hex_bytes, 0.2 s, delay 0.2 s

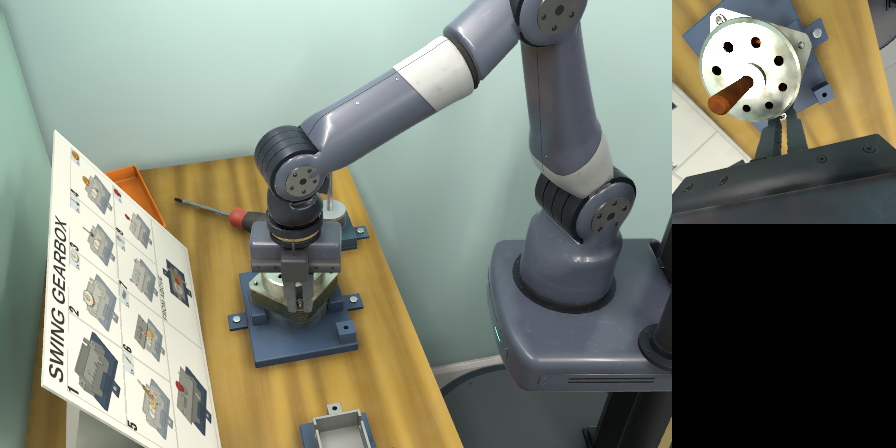R -57 707 701, 0 100 1, 100 0 -2, 10. Base. Camera 791, -1 63 77, 100 1 0

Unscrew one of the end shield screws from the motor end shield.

8088118007EC7FC433C6A800800800
